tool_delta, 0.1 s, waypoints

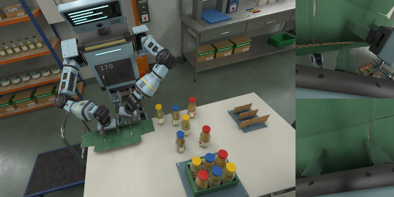R -375 863 606, -1 100 -5, -98 -2 -19, 87. L -300 821 668, -57 82 -10, -80 -58 -14, 0. Base. Camera 878, -10 68 73, 99 15 0

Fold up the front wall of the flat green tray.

R498501512498500500502 L508489515500500500500 B500500500
